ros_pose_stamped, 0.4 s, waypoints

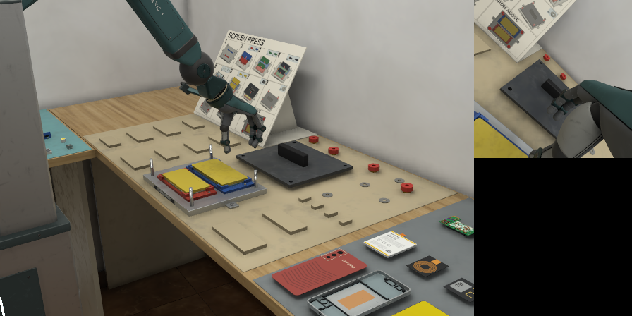R 52 -616 88, -2 -1 -100, -1 -100 1, 57, tips 15 7 124, 24 80 125, 7 79 125. Base. Camera -1077 77 568, 80 -48 -36, -53 -85 -3
pose: {position: {x: 0.0521, y: -0.6157, z: 0.0878}, orientation: {x: 1.000, y: -0.006, z: -0.009, w: 0.004}}
gripper: {position: 0.0571}
thumb: {thumb_x: 0.0150, thumb_y: 0.0069, thumb_z: 0.1244}
index: {index_x: 0.0237, index_y: 0.0796, index_z: 0.1250}
middle: {middle_x: 0.0066, middle_y: 0.0786, middle_z: 0.1250}
base: {forward: 0.0000, left: 0.0000, turn_left: 0.000}

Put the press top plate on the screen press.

pose: {position: {x: 0.0446, y: -0.7124, z: 0.0876}, orientation: {x: 1.000, y: -0.001, z: -0.014, w: 0.009}}
gripper: {position: 0.0395}
thumb: {thumb_x: 0.0150, thumb_y: 0.0134, thumb_z: 0.1245}
index: {index_x: 0.0237, index_y: 0.0702, index_z: 0.1255}
middle: {middle_x: 0.0066, middle_y: 0.0708, middle_z: 0.1256}
base: {forward: -0.0001, left: 0.0000, turn_left: 0.000}
